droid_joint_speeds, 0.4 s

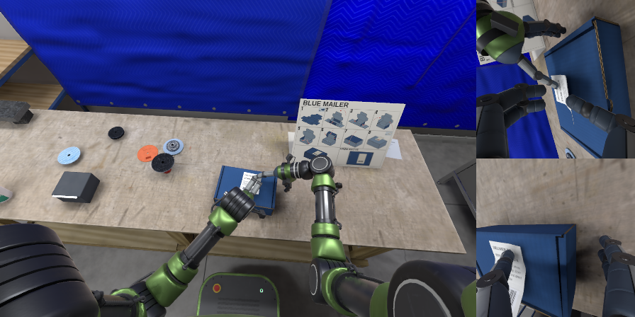R joints 6 4 87 62 -88 89, 518 -116 965, 11 36 -93, -10 -92 -37, 126, tips 0 -74 146, 12 74 147, -12 74 147. L joints -41 -10 115 -9 -92 9, 451 -36 1035, 74 -35 -57, -45 37 -81, 27, tips 0 23 128, 12 -21 130, -12 -21 130. Torso joints 800. Base. Head 3 57. Camera 98 4 1792, 54 3 -84, 5 -100 0

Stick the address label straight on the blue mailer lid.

[0.00, 0.00, 0.00, 0.00, 0.00, 0.00, 0.08, 0.000, 0.000, 0.000, 0.000, 0.000, 0.000, 0.000, 0.000, 0.000, 0.01, 0.01, -0.01, 0.00, 0.00, -0.01, 0.80, 0.000, 0.002, 0.007, 0.000, 0.000, 0.000, 0.000, 0.000, 0.000, 0.000, 0.000, 0.000, 0.000, 0.00, 0.00]
